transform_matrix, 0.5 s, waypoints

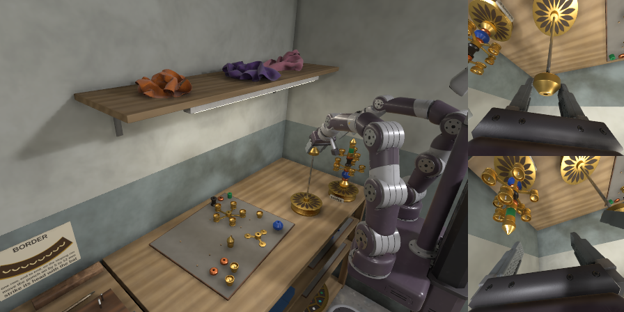R 372 -271 378, 59 -15 -79, 25 97 0, 94. L 450 -111 324, 49 -36 -79, 61 79 1, 51. Base. Camera -61 1011 843, 60 -67 -43, -74 -67 2
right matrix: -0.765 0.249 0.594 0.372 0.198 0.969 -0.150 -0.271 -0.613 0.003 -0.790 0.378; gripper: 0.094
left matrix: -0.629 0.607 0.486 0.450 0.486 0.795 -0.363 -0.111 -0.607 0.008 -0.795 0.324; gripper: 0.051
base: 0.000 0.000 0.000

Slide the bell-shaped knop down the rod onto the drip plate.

right matrix: -0.765 0.249 0.594 0.372 0.198 0.969 -0.151 -0.271 -0.613 0.002 -0.790 0.378
left matrix: -0.628 0.607 0.487 0.448 0.486 0.795 -0.364 -0.111 -0.608 0.009 -0.794 0.315; gripper: 0.041
